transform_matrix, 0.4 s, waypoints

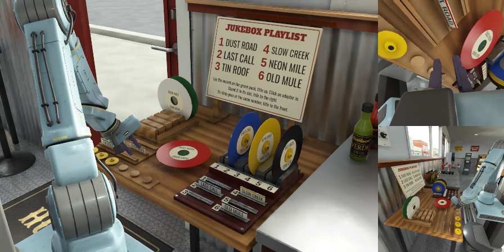R 403 268 62, 47 -20 -86, 80 -32 51, 21. Base. Camera -249 -561 647, 67 60 -44, 65 -76 -3
matrix: 0.374 0.802 0.466 0.403 0.927 -0.318 -0.196 0.268 -0.009 0.506 -0.863 0.062; gripper: 0.021
base: 0.000 0.000 0.000

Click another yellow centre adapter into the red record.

matrix: 0.377 0.924 0.070 0.374 0.926 -0.375 -0.045 0.325 -0.015 0.081 -0.997 0.065
